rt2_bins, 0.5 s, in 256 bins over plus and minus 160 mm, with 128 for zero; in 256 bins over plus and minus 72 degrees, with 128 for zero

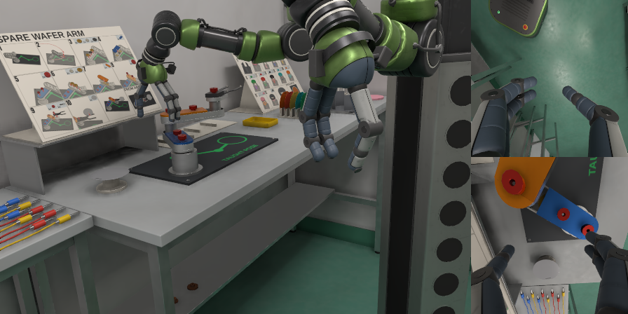R 545 -243 163, -1 -1 -100, -77 64 0, 112, tips 0 -65 145, 12 63 147, -12 64 147. L 259 459 231, 0 0 -100, -37 93 0, 40, tips 0 29 145, 12 -28 146, -12 -28 147. Base. Camera 436 982 403, -8 -95 -30, -99 10 -6

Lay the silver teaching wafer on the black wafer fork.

0 190 179 85 127 128 163 29 128 128 128 128 128 128 128 128 128 128 128 128 128 128 128 174 128 128 128 128 128 128 128 128 128 128 128 128
